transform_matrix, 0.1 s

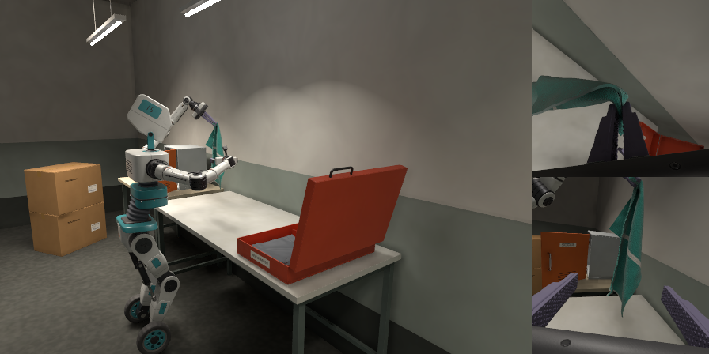R 492 -131 1197, 25 96 -7, 97 -26 0, 128. L 583 173 1424, 61 -47 -65, 46 -46 76, 8. Base. Camera -468 -2170 1512, 53 83 -19, 84 -54 1
right matrix: 0.022 0.967 0.254 0.492 0.071 -0.255 0.964 -0.131 0.997 -0.004 -0.074 1.197; gripper: 0.128
left matrix: 0.651 0.458 0.605 0.583 0.756 -0.459 -0.466 0.173 0.065 0.761 -0.645 1.424; gripper: 0.008
base: 0.000 0.000 0.000

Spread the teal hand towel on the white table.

right matrix: 0.039 0.941 0.337 0.495 0.093 -0.339 0.936 -0.115 0.995 -0.005 -0.100 1.198; gripper: 0.125
left matrix: 0.631 0.470 0.617 0.595 0.773 -0.447 -0.450 0.170 0.065 0.761 -0.645 1.418; gripper: 0.007
